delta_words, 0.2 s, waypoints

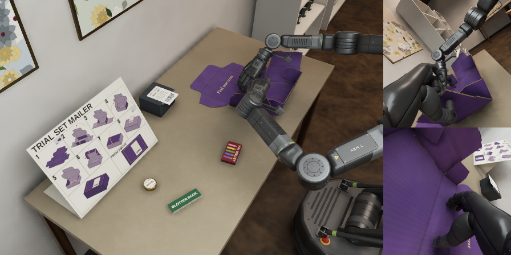R 271 1071 1280, -13 99 9, -64 -1 -77, 80, tips 15 -1 125, 21 94 125, 4 94 125, -12 95 122, -28 96 107. L 280 940 1064, 21 84 51, -32 55 -77, 28, tips 16 -17 106, 16 -77 107, 6 -44 74, -10 -40 66, -21 -39 60. Base. Camera 1089, 0 73 69, 100 0 0

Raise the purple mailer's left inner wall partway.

R down 5 tipnear 1 close 11t500510500i500497500m500500500r500500500l500499500 L left 30 down 30 near 60 tipnear 5 tipleft 2 open 1t500501500i499501501m500500500r500500500l500499500 B500500500
